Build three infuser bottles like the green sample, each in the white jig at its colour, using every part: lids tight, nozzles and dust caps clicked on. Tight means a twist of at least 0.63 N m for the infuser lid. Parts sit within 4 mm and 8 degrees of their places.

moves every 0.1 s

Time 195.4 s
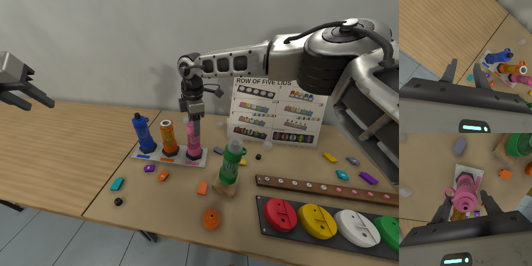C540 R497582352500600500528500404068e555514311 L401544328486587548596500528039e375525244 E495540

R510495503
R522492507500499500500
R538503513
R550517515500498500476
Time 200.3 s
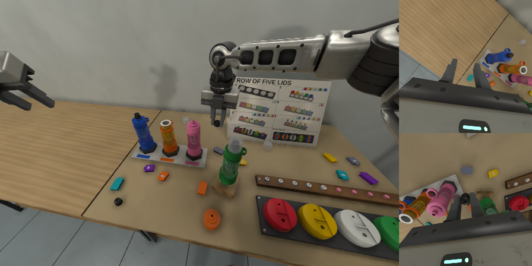C540 R516574351500600500597500475021e574513309 L401544328486587548596500528039e375525244 E495540

R449476502500473500500
R460489502500478500500
R473501502500485500500
R486504501500493501500
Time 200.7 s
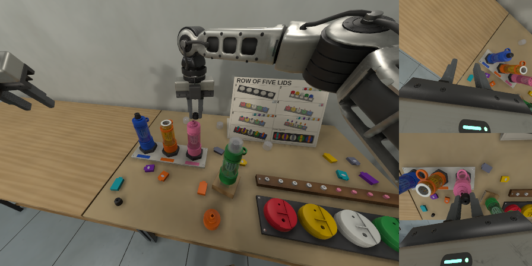C540 R498568352501600500600499508021e557513310 L401544328486587548596500528039e376525244 E495540

hold
hold
hold
hold
hold
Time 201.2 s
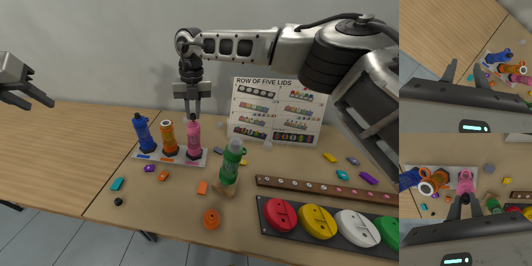C540 R497568351500600500600500510021e556514311 L401544328486587548596500528039e376525244 E495540

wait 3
R501503501
R501507502
R500510502
R500511501
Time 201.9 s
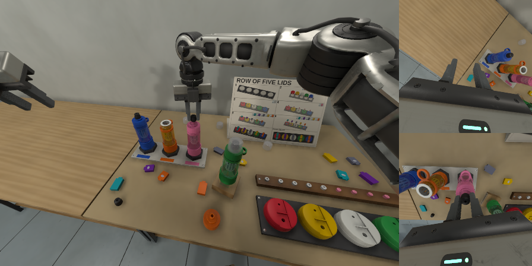C540 R497571352500600500600500509021e556515311 L401544328486587548596500528039e375525244 E495540

R500511500
R500511500
R501513500
R501515500
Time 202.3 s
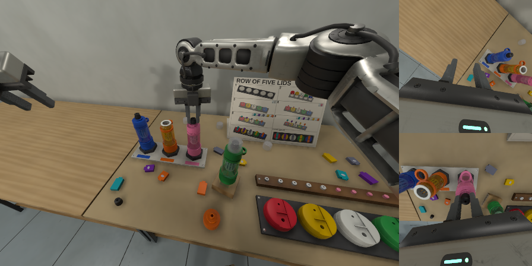C540 R497574352499600500600501509021e557516312 L401544328486586548596500528039e375525244 E495540

R501513501
R501510501
R501502500
R501495500
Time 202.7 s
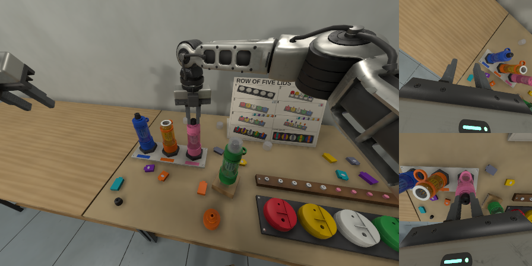C540 R497574352500600500600500509021e557516312 L401544328486586548596500528039e375525244 E495540

R500493501
hold
hold
hold
hold
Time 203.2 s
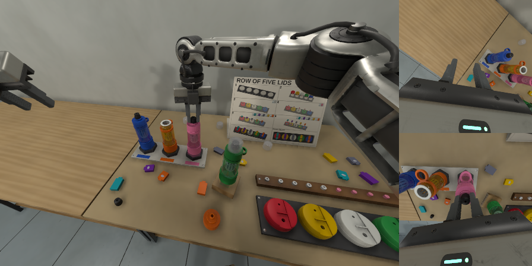C540 R497572352500600500600500509021e556516311 L401544328486587548596500528039e376525244 E495540

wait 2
R500502500
R500505500
hold
R500501500500499500518
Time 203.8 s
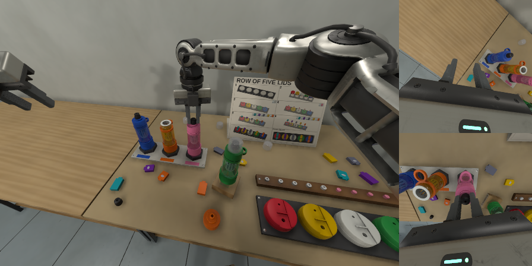C540 R497574352500600500600500510021e556516311 L401544328486587548596500528039e376525244 E495540

hold
hold
hold
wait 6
R501484500
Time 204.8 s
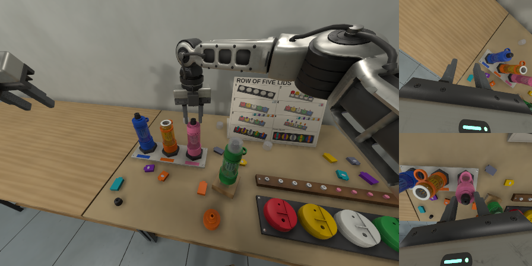C540 R497574352500600500599500510039e556516311 L401544328486587548596500528039e376525244 E495540

R504470500501501500500
R523476503502502500500e520484495
R544493506503504500521e539490495
R554510509504505500500
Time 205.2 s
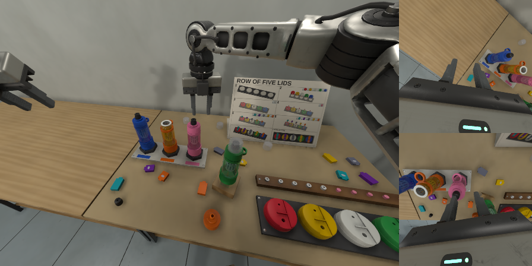C540 R507565354500600503600500507051e565511309 L401544328486586548596500528039e376525244 E495540

R555521508505505500500
R554527508505505500500
R554528508504505500500
R554528508504504500500
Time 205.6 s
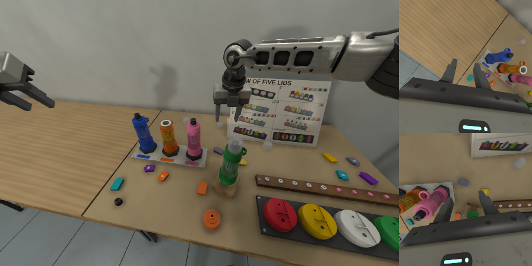C540 R531576357500599510600500499060e586515306 L401544328486587548596500528039e375525244 E495540

R553528508505504500500
R553528508505505500500
R554527508505505499500e530511483
R554528508504505499500e526510483
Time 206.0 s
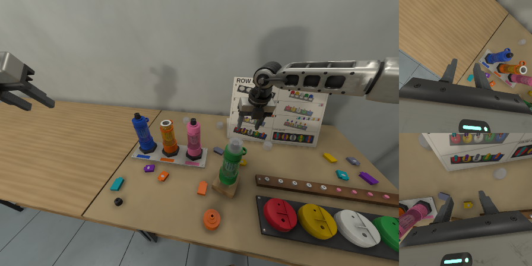C540 R555588361501598518600500492060e601521298 L401544328486587548596500528039e375525244 E495540

R553529508504504500500
R552530508505504500500
R548530507505505499500
R536528505503504499500
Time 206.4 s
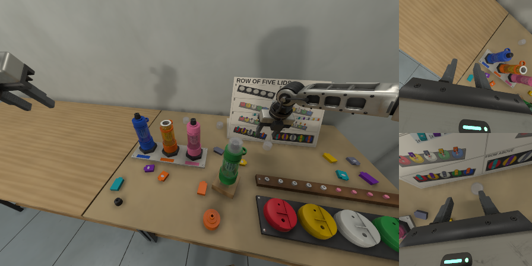C540 R577601364503597524599500486060e610528292 L401544328486587548596500528039e375525244 E495540

R522524504502502499500
R510514502
hold
hold
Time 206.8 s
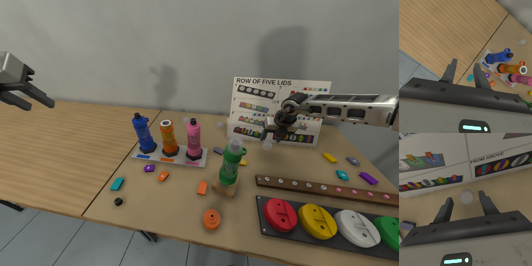C540 R583608365504597526599500484060e612531291 L401544328486587548596500528039e375525244 E495540

hold
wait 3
R501509499
R501519498
R501523498
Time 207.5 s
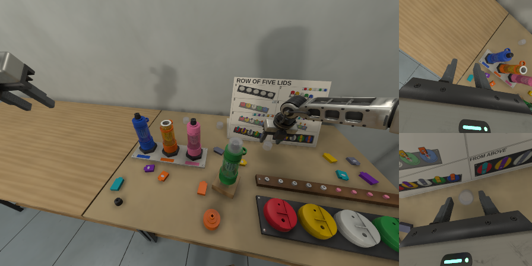C540 R583612365504597525599500484060e611532291 L401544328486587548596500528039e376525244 E495540

R500520500
R500512500
hold
hold
